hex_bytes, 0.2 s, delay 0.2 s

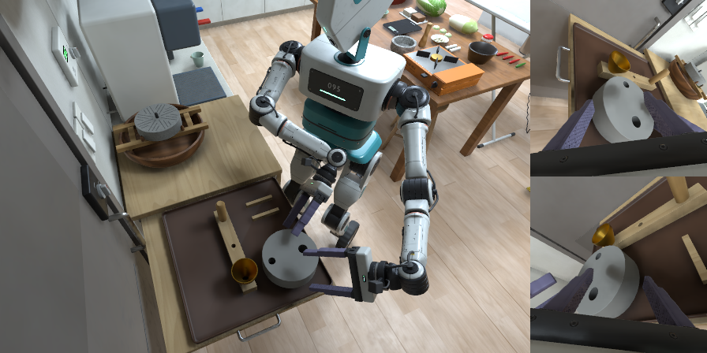R 82 882 513, -56 50 -66, -18 70 69, 91. L 127 851 359, -84 48 27, -18 -71 68, 91. Base. Camera 938, 0 78 63, 100 0 0

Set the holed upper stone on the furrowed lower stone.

7F680A8B38008008004967C57BC90280080080049B800800800
